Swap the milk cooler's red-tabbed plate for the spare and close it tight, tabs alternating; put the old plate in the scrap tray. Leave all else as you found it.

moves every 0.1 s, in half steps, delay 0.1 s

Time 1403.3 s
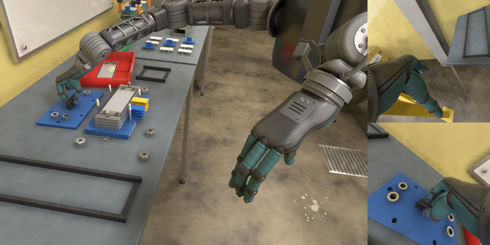C534 R411624462499600501401499512007t515536623i524558625m506558625r490540559e497562525 L539576331501600500585499553096t515512623i521394624m504394625r488393622e634569310

R500482500
R498474498i494471485m498473483r500501499
R496466498
R496466498
R496468500
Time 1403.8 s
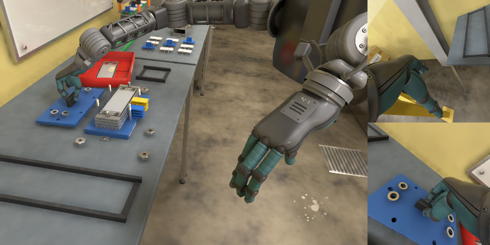C534 R411620462500600501401500512007t516536623i524558626m507557625r490542556e497561526 L539576331501600500585499553096t515512623i521394624m504394625r488393622e634569310

hold
hold
hold
hold
hold
R494492499
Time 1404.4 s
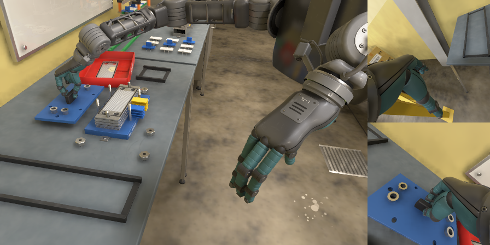C534 R411618462500600501401500512007t516536623i524558626m507557625r490542556e497560526 L539576331501600500585499552096t515512623i521394624m504394625r488393622e633569310

hold
hold
hold
R498474500
R496452500
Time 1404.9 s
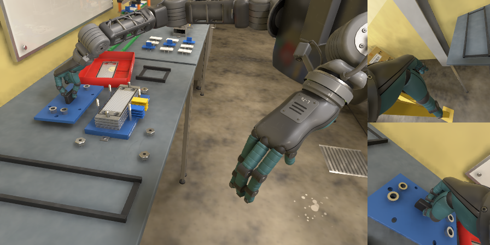C534 R411618461500600501401500512007t516536623i524558626m507557625r490542556e497560526 L539576331501600500585499553096t515512623i521394624m504394625r488393622e633569310

R496428500
R498420500e498472504
R508416497e501470508
R524424495e506476515
R549450490e511484525
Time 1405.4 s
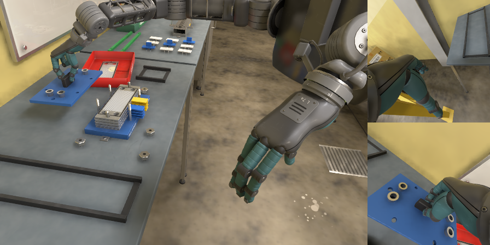C534 R412600461499600501401499512007t516536623i524558626m507557625r490542556e497555527 L539576331501600500585499552096t515512623i521394624m504394625r488393622e634569310

R569476488500500502500t507547468r500501499
R579492487500502502500
R579492487
R579490487
R579490487498500502500
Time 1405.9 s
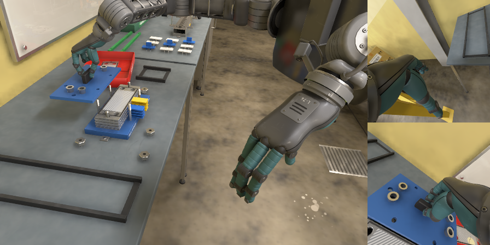C534 R431596458498600501401498513007t516536623i524558626m507557625r490543555e501553535 L539576331501600500585499552096t515512623i521394624m504394625r488393622e633569310

R577492487
R575494487
R565500488500502500500
R551506492
R528510497
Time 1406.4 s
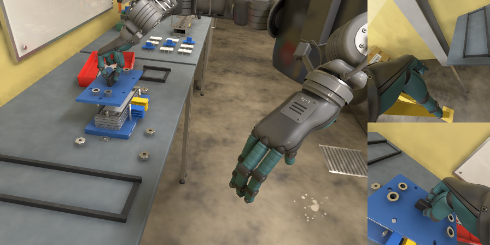C534 R451597455496600500401496514007t516535623i524558626m507557625r490543555e504553539 L539576331501600500585499553096t515512623i521394624m504394625r488393622e633569310

R510512499
R500506498
hold
hold
hold
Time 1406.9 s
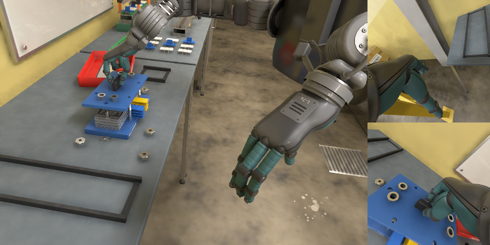C534 R453600454496600500401496514007t516535623i524558626m507557625r490543555e504554540 L539576331501600500585499553096t515512623i521394624m504394625r488393622e633569310

R500500502500500502500
R500508500
R500508500
R498502500
R498500500
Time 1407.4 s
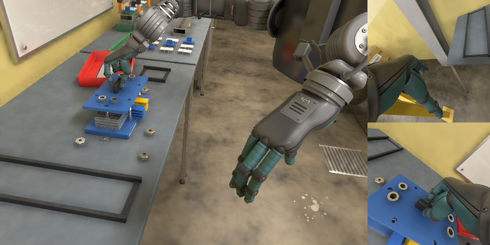C534 R454602454495600500401495514007t516535623i524558626m507557625r490543555e504555540 L539576331501600500585499553096t515512623i521394624m504394625r488393622e633569310

R498500500
R500502500t506547469m497473482
R498502500
R498498500
hold
